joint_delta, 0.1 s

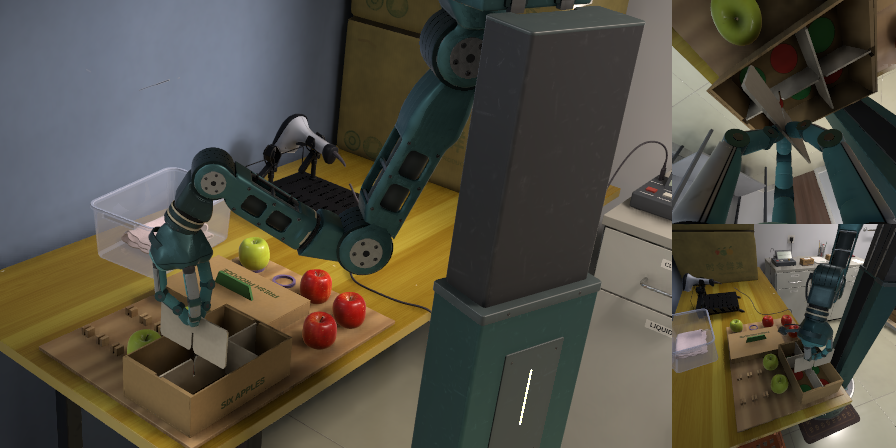R joints -65 14 108 -2 -94 -162, 218 360 901, -24 -8 -97, -63 -75 21, 0, tips 0 -6 150, 9 5 152, -5 3 151. Torso joints 712. Base. Camera -961 928 1714, 74 -52 -44, -54 -84 9

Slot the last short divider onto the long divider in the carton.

R511521469519478499535t500523483i465480468m531482470 B500500500
